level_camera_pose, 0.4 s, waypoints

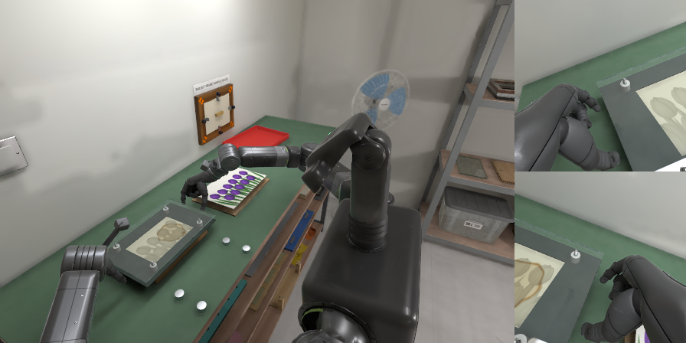R -221 600 798, -17 93 -33, -89 0 46, 46, tips 15 5 124, 15 88 125, 6 44 74, -10 40 66, -22 39 60. L -377 599 498, 17 93 33, 89 0 -46, 46, tips 15 -5 125, 15 -88 126, 6 -44 74, -10 -40 66, -21 -39 60. Base. Camera 652, 1 50 87, 100 -1 0
R445650449483593467411500546046t500500500i500500500m500500500r500500500l500500500 L406650375517593533589500454046t500500500i500500500m500500500r500500500l500500500 B500500500

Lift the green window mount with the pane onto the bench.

R443653446483593467411500547046i500499500 L407653378517593533589500454045
